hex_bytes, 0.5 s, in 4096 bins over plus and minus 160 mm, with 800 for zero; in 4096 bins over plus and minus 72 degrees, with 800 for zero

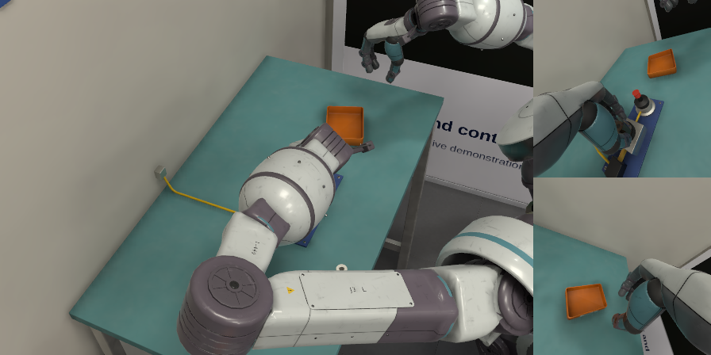R 236 948 1235, 0 100 0, -65 0 76, 41, tips 22 28 153, 30 88 155, 6 89 154. L 41 1048 946, 2 100 0, 43 -1 -90, 31, tips 22 -34 153, 30 -84 154, 6 -85 155. Camera 1133, -4 73 68, 100 5 0

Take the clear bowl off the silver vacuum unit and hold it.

803800800800800800A7C8008008008008008008008008007F77E77FF8007FF24BDD6800800800800800800800800800
